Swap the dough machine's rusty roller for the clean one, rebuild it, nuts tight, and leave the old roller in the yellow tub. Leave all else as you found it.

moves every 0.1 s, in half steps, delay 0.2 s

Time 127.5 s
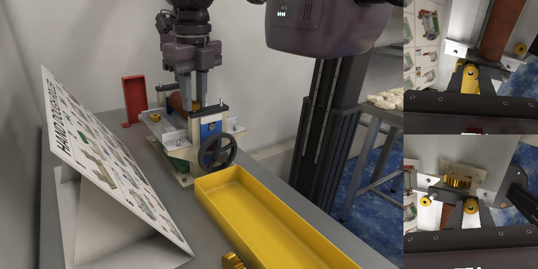C528 R486551428500600500564500577029e486445495 L495551376500600500570500571026e556459339

L502500501500486500500
hold
hold
hold
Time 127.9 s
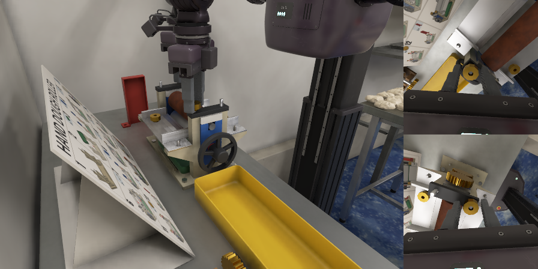C528 R485551428500600500558500581037e485446495 L495551376500600500540500591037e556459339

hold
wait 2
R503500499500550500500 L504498500500550500500
R503500499500600500500 L504498500500600500500e499476515
R502498501500616500500 L502498501500616500500
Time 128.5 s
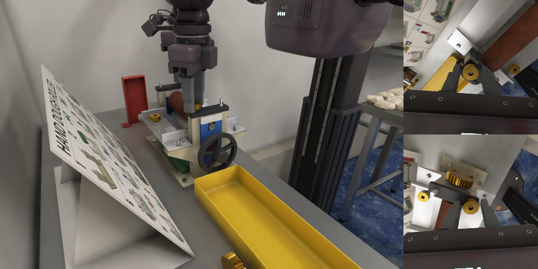C528 R486551428500600500558500581037e485446495 L495551376500600500541500591037e555459339

R503498504500616500500 L501498503500616500500
R504500502500618500500e490518502 L502500501500618500500e500476520
R503500499500618500500 L503500499499618502500
R503498499500618500500 L504498500499618502500
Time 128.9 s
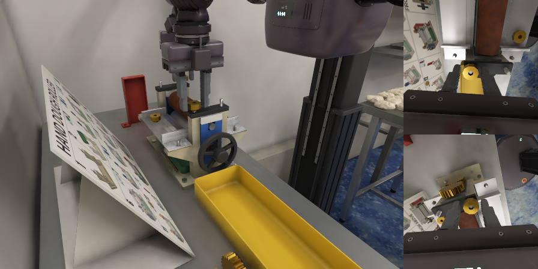C528 R486551428501600500599499514037e482451497 L495551376501600500594499533037e556454342

R502498501502618501500 L504498500500618500500e498472523
R502498501502618501500 L502498501500618500500e497478521
R504500502500618500500 L502498501500618500500e498492510
R502500501500618500500 L502498501500618500500e496506500
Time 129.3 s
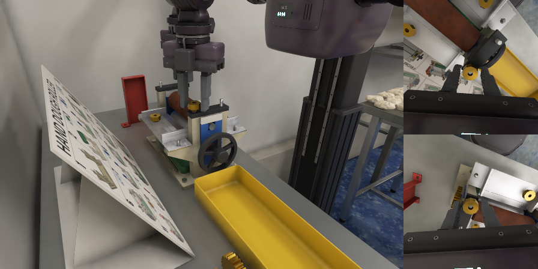C528 R486551428501600500572500431037e480455498 L495551376500600500585500447037e557448346

R503498499500618500500e500502496 L502498501500618500500e496504500
R503498499500620500500e503492495 L503500499500618500500e496502503
R504498502502618501500 L504500500500618500500e497502501
R504498502502618501500e498504495 L504498502500618500500e496500503
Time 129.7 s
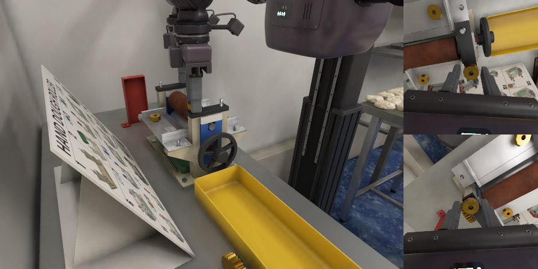C528 R486551428501600500491500400037e479458498 L495551376500600500511500401037e557447347

R502500501500618500500e502496496 L502498501500618500500e496502503
R502500501500618500500 L502498501500618500500e496500505
R502498501500618500500 L502500501500618500500e496502503
R503498499500618500500e500498496 L503500499500618500500e495506497
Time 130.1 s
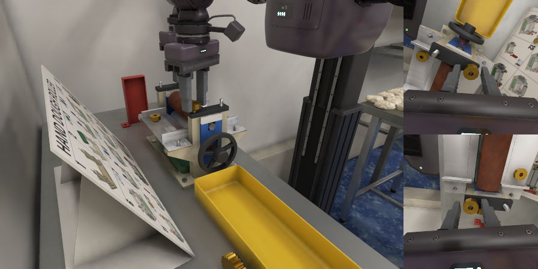C528 R486551428500600500417500445037e479457498 L495551376500600500429500429037e557446348

R503498499500618500500e501496494 L503500499500618500500
R503498499500618500500 L503498499500618500500
R504500502500614500484e494514499 L504498500500614500484
R504498502500588500500 L502498501500588500500
